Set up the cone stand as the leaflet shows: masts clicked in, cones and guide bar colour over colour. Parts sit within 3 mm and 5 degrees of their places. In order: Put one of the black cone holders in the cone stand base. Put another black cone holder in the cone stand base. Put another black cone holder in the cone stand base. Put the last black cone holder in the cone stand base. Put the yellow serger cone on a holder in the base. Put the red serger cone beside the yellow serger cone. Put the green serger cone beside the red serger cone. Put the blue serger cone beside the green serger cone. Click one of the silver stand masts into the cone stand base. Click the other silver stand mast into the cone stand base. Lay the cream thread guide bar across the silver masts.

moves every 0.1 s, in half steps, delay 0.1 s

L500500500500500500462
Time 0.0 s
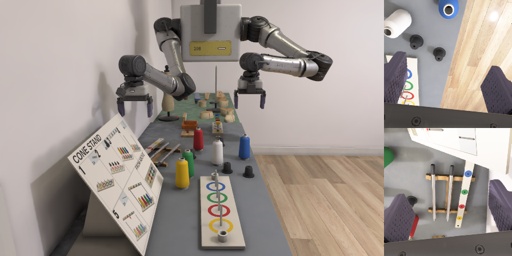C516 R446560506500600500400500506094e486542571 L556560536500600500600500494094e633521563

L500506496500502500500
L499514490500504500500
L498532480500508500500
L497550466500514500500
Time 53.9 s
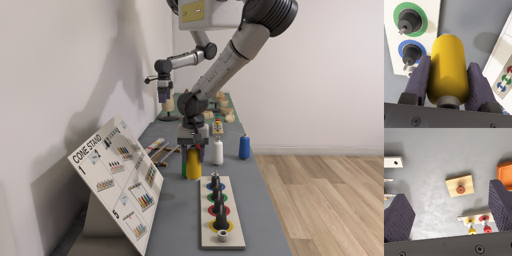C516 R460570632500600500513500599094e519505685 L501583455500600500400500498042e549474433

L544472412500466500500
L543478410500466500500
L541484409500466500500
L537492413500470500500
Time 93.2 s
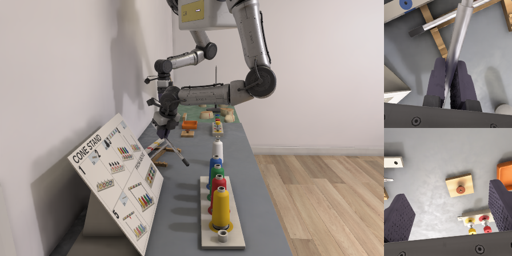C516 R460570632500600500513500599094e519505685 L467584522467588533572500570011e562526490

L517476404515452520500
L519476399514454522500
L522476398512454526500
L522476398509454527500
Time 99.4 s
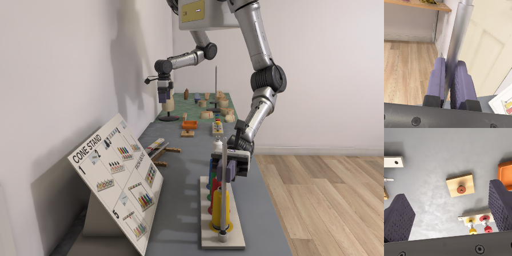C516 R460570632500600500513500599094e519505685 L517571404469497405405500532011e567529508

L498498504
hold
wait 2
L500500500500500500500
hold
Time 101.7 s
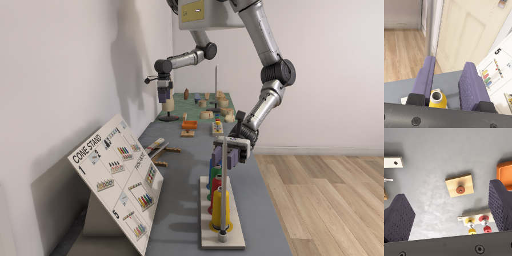C516 R460570632500600500513500599094e519505685 L516571428449510414414500551042e584523521

L456504601521554483500
L455504605520556481500e573442448
L454504606518556480500e560444435
L456504606516556476500e545450428
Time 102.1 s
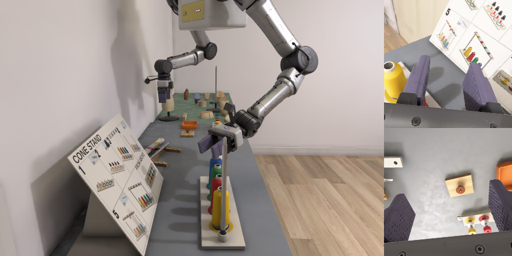C516 R460570632500600500513500599094e519505685 L506571451423530444441500581044e599511513

L458504606514558476500e531458430
L461506605512558475500
L461508605508558475500
L461510605504558473500
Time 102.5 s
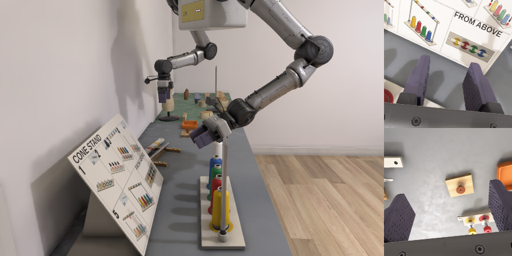C516 R460570632500600500513500599094e519505685 L497573475415549483480500598044e603505500

L460514603501558474500
L460516603499558475500
L462516599497558474500
L464516598494558475500
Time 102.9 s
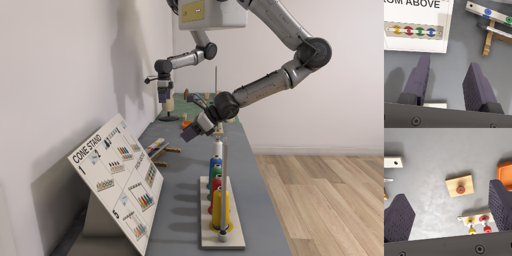C516 R460570632500600500513500599094e519505685 L489576497426565517522500597044e596509493

L464516598491558476500
L465518596489558477500
L464518594484558477500
L465520587482558478500
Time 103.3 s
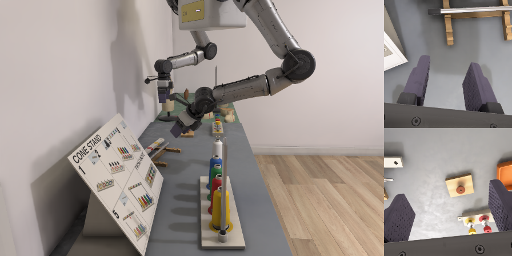C516 R460570632500600500513500599094e519505685 L482580519451579537562501579044e581518491

L468522582481556480500
L469524578477554483500
L469524574475554484500
L468524571474554485500e396534519
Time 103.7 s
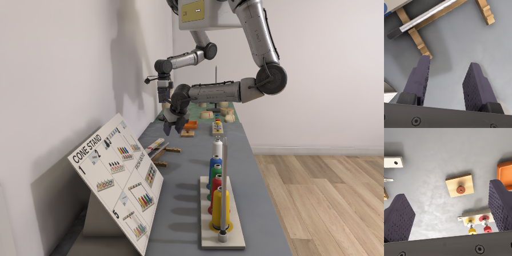C516 R460570632500600500513500599094e519505685 L475585537480591537589501546044e560528494

L468526567472554489500e396528524
L468526567470554493500e400522534
L467524569471552495500e402518542
L466524566472552498500
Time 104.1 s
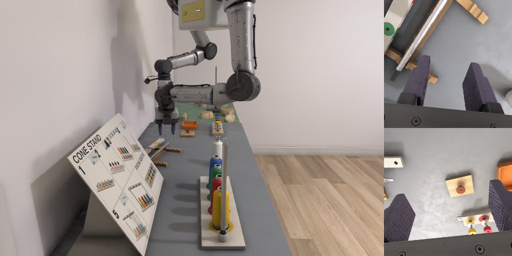C516 R460570632500600500513500599094e519505685 L468591552498598520600501506044e538534501

L467526560473548501500
L471526552476542504500
L478526542482532505500
L485522526488520501500
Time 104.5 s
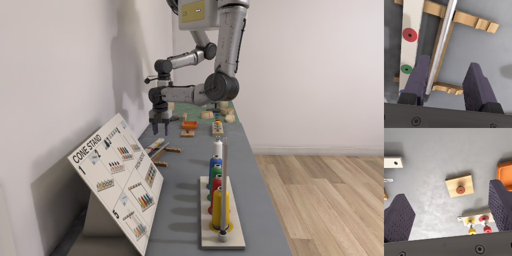C516 R460570632500600500513500599094e519505685 L461597563500600502597501474044e523534511

L494516513496510500500
L498510504499504502500
L500506500
L500502500
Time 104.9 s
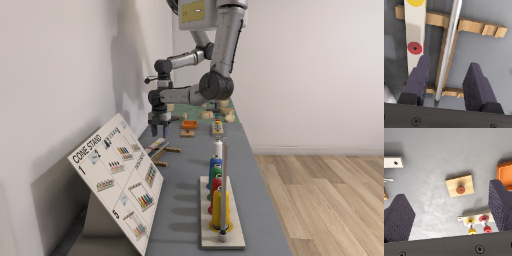C516 R460570632500600500513500599094e519505685 L460599565499600500595500469044e521534513

hold
hold
L502506501
L502516501
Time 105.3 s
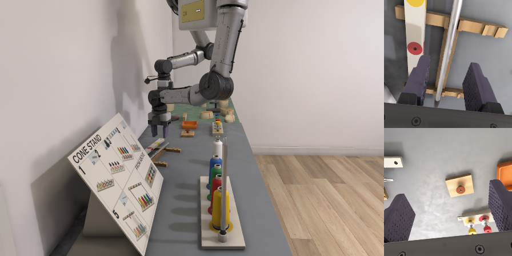C516 R460570632500600500513500599094e519505685 L460600565499600500595501470044e521534513

L502530501
L502542501501500498500e489498508
L502548501e486498511
L500550500e488498516
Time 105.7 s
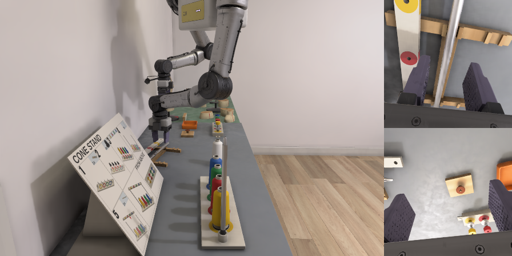C516 R460570632500600500513500599094e519505685 L461608565500600500595500470044e519534515

L502546501e490498517
L499536502500500500460
L498522499500500500460
L500512500500498500460
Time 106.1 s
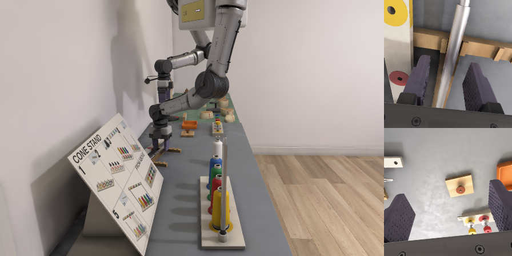C516 R460570632500600500513500599094e519505685 L461617565500600500595500470044e517534519

hold
L500502500500500500462
hold
L500500500
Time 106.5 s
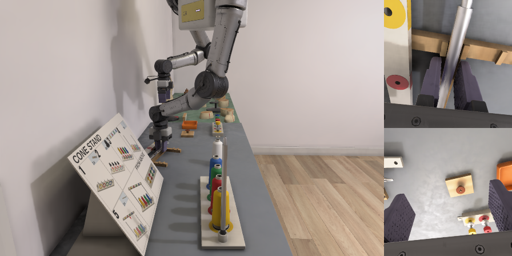C516 R460570632500600500513500599094e519505685 L461617565501600500595500470012e517534519

hold
hold
L500492500
L500482500
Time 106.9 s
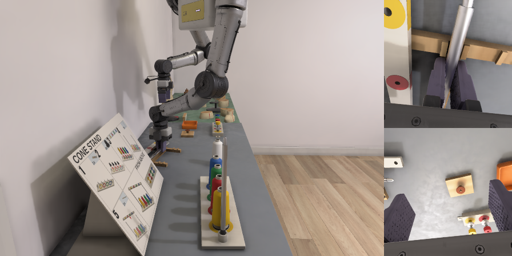C516 R460570632500600500513500599094e519505685 L461617565501600500595499470011e517534519

L501468498502498501500
L505456494503496499500
L511446485511490496500
L517442479518484495500e538502454
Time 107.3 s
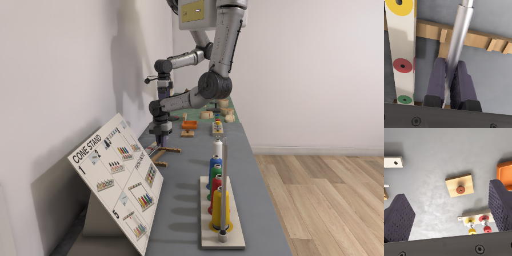C516 R460570632500600500513500599094e519505685 L462607564501600505597500474011e522534514

L524444469525476494500e551500444
L531448462534470494500
L536450457537466496500
L537452455538464498500
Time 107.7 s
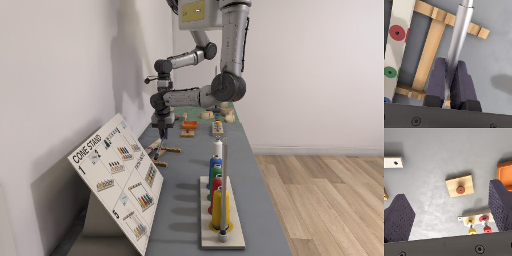C516 R460570632500600500513500599094e519505685 L468595556501596528600500495011e536534502

L537454449539464501500
L542456445539464503500
L547460438537464506500e601462442
L553464435537462511500e604452439
